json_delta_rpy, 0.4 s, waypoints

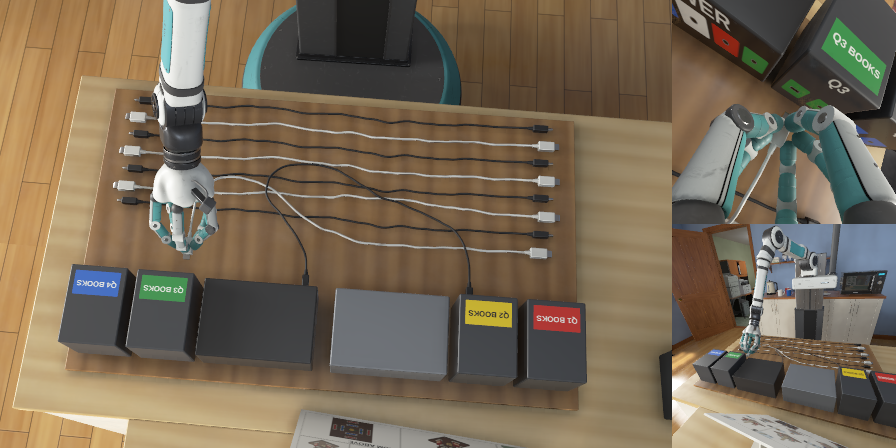R 685 -251 84, 66 0 -75, -25 -94 -22, 18, tips 0 -15 145, 14 -5 144, 10 13 144, -8 18 146, -17 -10 146. Base. Camera 1075 31 1412, -31 -2 -95, -7 100 0

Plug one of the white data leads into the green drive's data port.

{"arm": {"position": {"x": 18.4, "y": 0.7, "z": -15.9}, "rotation": {"roll": -0.1, "pitch": -0.1, "yaw": 0.0}, "grip": 0.00, "thumb": {"thumb_x": 0.0, "thumb_y": 6.2, "thumb_z": -3.0}, "index": {"index_x": -8.0, "index_y": 3.0, "index_z": -5.2}, "middle": {"middle_x": -4.9, "middle_y": -7.0, "middle_z": -4.9}, "ring": {"ring_x": 4.0, "ring_y": -13.0, "ring_z": -7.1}, "little": {"little_x": 11.0, "little_y": 8.1, "little_z": -7.0}}}
